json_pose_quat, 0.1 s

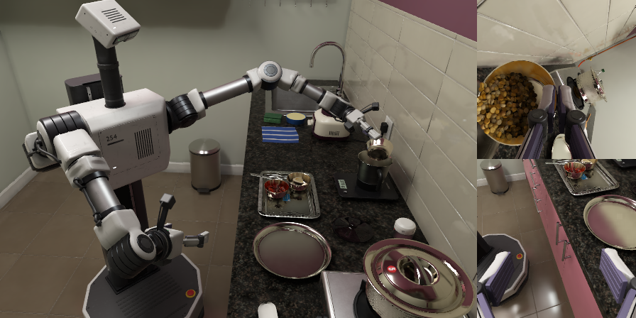R 600 -84 212, -39 78 -48, 88 48 6, 90. L 651 682 242, 94 -32 -14, -7 -55 83, 3. Camera 1173 -418 801, -65 57 -50, 66 76 0
{"right": {"position": [0.600, -0.084, 0.212], "rotation": [0.423, -0.428, -0.747, -0.282], "gripper": 0.090}, "left": {"position": [0.651, 0.682, 0.242], "rotation": [0.403, 0.713, 0.246, 0.519], "gripper": 0.003}}

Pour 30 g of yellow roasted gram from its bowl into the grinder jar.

{"right": {"position": [0.600, -0.083, 0.213]}, "left": {"position": [0.650, 0.684, 0.241], "rotation": [0.420, 0.699, 0.250, 0.522], "gripper": 0.000}}
